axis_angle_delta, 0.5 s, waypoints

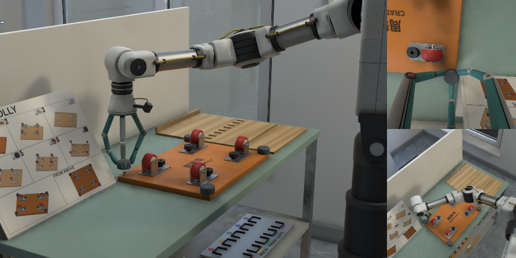R 686 -109 59, 1 0 -100, 65 76 0, 34, tips 0 -24 198, 20 11 199, -21 12 199. Base. Camera 74 1470 636, 24 -93 -27, -97 -25 0

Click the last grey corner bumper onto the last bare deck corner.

position: 0.0 0.1 -1.6; rotation: -0.66 0.52 0.53 0.7; gripper: 2.0; thumb: 0.0 1.3 -0.3; index: -1.7 -1.1 -0.6; middle: 1.7 -0.9 -0.5
base: 0.0 0.0 0.0
